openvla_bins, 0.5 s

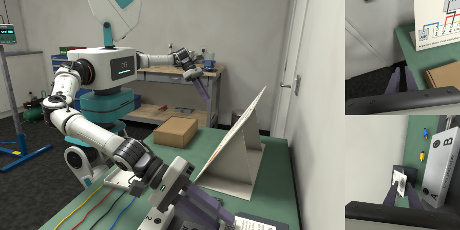R 112 238 520, 82 56 -15, -44 77 46, 30. L 178 -90 1241, 49 87 -1, -53 28 -80, 18. Base. Camera 479, 0 -94 -33

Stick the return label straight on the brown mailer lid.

129 128 128 128 128 128 0 128 128 128 128 128 128 36 128 128 128
